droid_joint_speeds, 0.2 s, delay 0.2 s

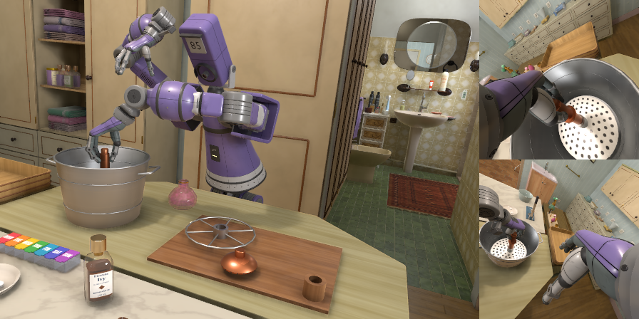R joints 158 42 -75 113 -76 115 -95, 344 -135 444, 0 0 -100, 97 -25 0, 96, tips 15 -12 123, 21 106 124, 4 106 125, -13 107 122. L joints 124 30 -97 91 91 -55 18, 558 9 188, 0 1 -100, -71 70 1, 20, tips 16 -27 124, 22 -62 125, 4 -64 124, -12 -58 121. Torso joints 475. Base. Camera 1160 1014 505, -76 -60 -25, -63 77 9

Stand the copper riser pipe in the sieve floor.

[-0.01, 0.02, 0.00, 0.02, 0.00, -0.01, 0.00, 0.00, 0.000, 0.000, 0.000, 0.000, 0.000, 0.000, 0.000, 0.000, 0.000, 0.000, 0.000, 0.000, -0.41, -0.54, 0.72, -1.20, 0.60, -1.22, -2.37, 0.94, 0.004, 0.029, 0.006, 0.004, -0.021, 0.006, -0.002, -0.016, 0.006, 0.000, 0.000, 0.000, 0.004, 0.000, 0.000, 0.00]
